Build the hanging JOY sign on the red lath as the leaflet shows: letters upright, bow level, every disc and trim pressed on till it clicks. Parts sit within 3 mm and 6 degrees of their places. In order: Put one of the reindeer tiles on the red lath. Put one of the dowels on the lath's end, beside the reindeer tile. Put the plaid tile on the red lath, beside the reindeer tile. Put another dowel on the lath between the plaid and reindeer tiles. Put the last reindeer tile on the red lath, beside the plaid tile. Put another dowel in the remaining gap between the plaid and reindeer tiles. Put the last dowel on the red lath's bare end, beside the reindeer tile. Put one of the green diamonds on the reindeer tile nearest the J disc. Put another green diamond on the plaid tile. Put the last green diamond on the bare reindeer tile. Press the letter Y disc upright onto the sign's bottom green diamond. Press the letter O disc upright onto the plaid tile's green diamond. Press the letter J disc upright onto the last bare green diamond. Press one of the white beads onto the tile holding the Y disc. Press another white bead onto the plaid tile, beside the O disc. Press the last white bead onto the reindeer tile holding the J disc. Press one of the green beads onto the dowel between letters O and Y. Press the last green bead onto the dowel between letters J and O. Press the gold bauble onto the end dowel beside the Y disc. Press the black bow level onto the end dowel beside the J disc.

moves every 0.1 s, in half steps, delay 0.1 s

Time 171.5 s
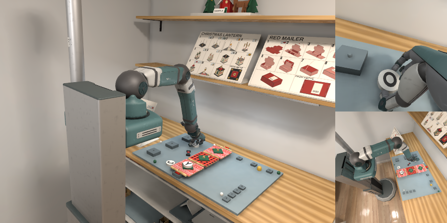C518 R551673615480591536588500547030t514516614i516579614m506544563e514549544

R502494501472464481500t500497501
R500492503468454475500
R500494503471452475500t501498500i500502501m500500504
R498498503475452473500t501498499i500503501m500500506
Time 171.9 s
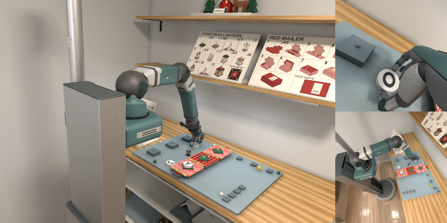C518 R551672614489599512571499571033t514513615i516580615m506544564e514547545

R498500503477454474500t501498499m500500508
R498500503485470482500t500498499i499502500m500500506
R499500502495488494500m500500505
Rt500499500
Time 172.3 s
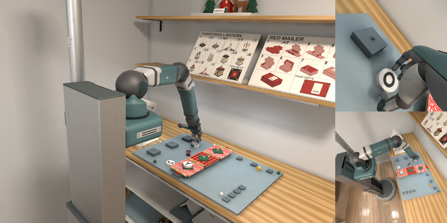C518 R551672615500600500553500585037t515511614i515582615m506543572e513547545

R500500500500500500500i500501500
Rt500503495i501495492
R501504498t502512492i502489492
R501506498i502489494
Rt501506498i500498500
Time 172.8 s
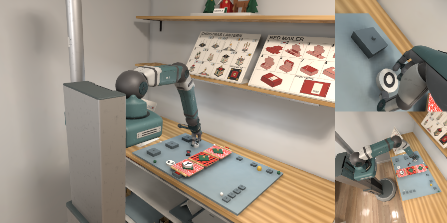C518 R551673614500600500553500585027t516518608i516575608m506543574e513548545

R500504500t499501499i500498499
Rt499503499i500496498m500500497
Ri501496498
Rt500506498i501494498m500500497
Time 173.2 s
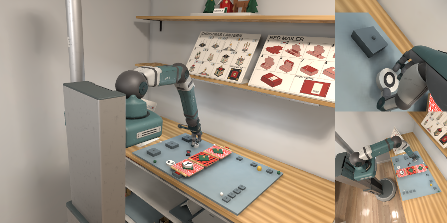C518 R552673615500600500553500585027t516518607i516575607m506543572e513548545

Ri501493498m500500497
hold
Rm500500497
hold
Rm500500497
R500500500
R500494500m500500497
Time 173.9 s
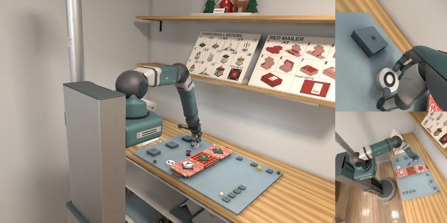C518 R552673614500600500553500585027t516518607i516575607m506544566e513548545

R500486500
R500476500
R502466494m500501498
R505450465500504500500
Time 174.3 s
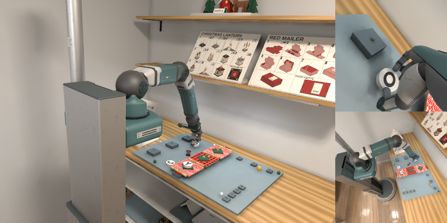C518 R551669614500600500553500585026t516518607i516575607m506544564e513544545

R509438431500508500500
R510446402500510500500
R511464386498512499500
R512482379497514500500
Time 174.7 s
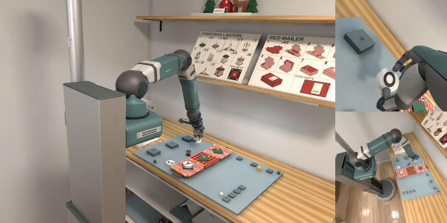C518 R553659599501600501558499581027t516518607i516575607m506545562e516527539

R514490378497516500500
R514496375499518502500
R513502380500518500500
R512518399498516499500
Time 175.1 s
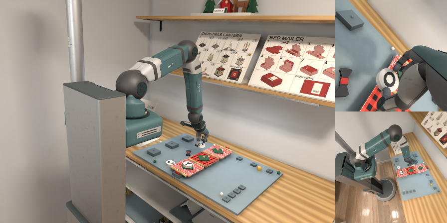C518 R555657575500600500567499574027t516518607i516575607m506545562e522520531

R509528424497512500500
R507524456
hold
hold
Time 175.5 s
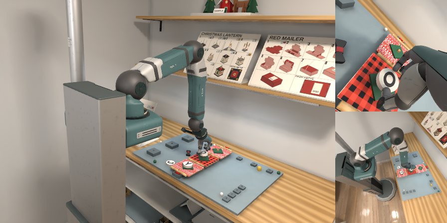C518 R557661562500600500572500569027t516518607i516575607m506545562e526522528

hold
hold
hold
R502500501
hold
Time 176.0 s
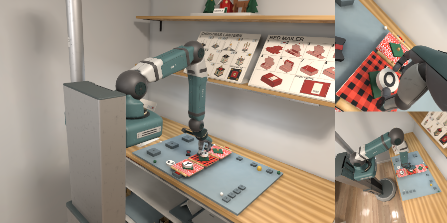C518 R557661562500600499572500569027t516518607i516575607m506545562e526522528

hold
R501500498
hold
hold
R500502500501500498500
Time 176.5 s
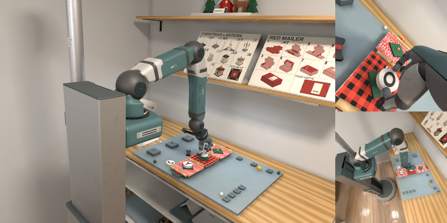C518 R557661561501600499572500569027t516518607i516575607m506545562e526522528

R500504500
R500508500
R500508500
R500508500
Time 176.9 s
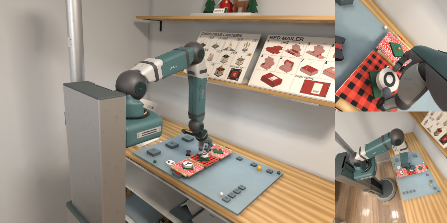C518 R557662561501600500572499569027t516518607i516575607m506545562e527523528

R500510500
R500510500
R500510500
R500506500
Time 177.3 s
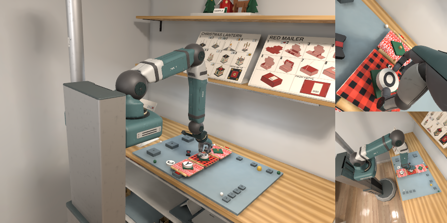C518 R557664562501600500572499569027t516518607i516575607m506545562e527525528

hold
hold
Rt500509498i502489496m500500501
Rt500514497i503484494
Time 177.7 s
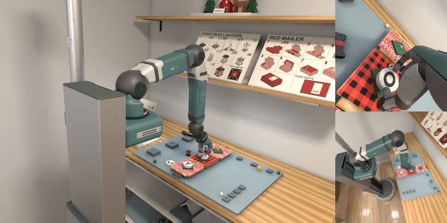C518 R557665562501600500572499569027t516518607i516575607m506545563e527525528

hold
Rt500515496
hold
hold
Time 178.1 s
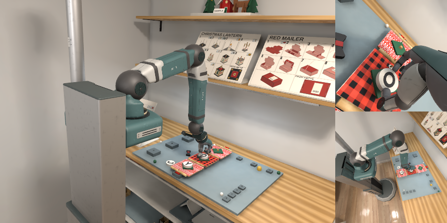C518 R557664562501600500572499569027t516518608i517575607m506545563e527525528

R500506500
R500510500
R500514500
R500518500
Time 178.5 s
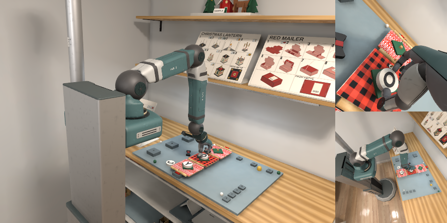C518 R557665562501600500572499569027t516518607i517575607m506545563e527526529

R500522500
R500524500
R500524500
hold
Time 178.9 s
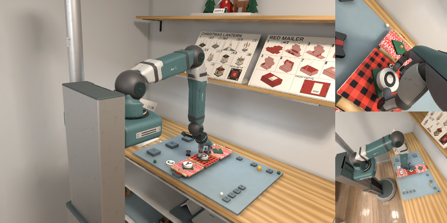C518 R557665562501600500572499569027t516518606i517576607m506545563e527526529

R500524500
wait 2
R500514500
R500506500
R500496500
R500490500
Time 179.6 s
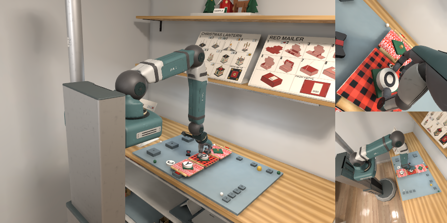C518 R557665562501600500572500569027t516518607i517575607m506545563e527526528

R500488500t502515495m500501499
R498492499501500498500
hold
hold
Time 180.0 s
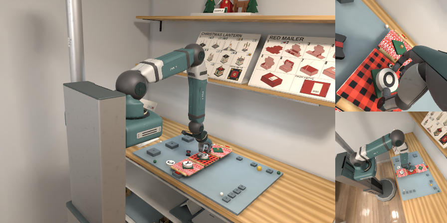C518 R557664562501600500572499569027t516518608i517575608m506545563e527525528

hold
hold
Rt501512496i501488496
Rt500504499i500496499
Rt499499500i500501500
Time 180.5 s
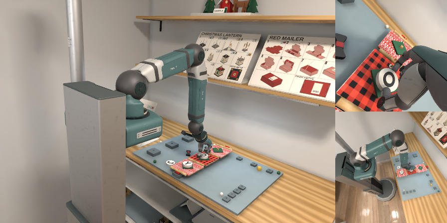C518 R557664562501600500572499570027t516518608i517575608m506546562e527525528

Rt500497501i500503500
R501498498t499494504i499506503
Rt500492506i499507507m500499505
Ri498505506m500499506
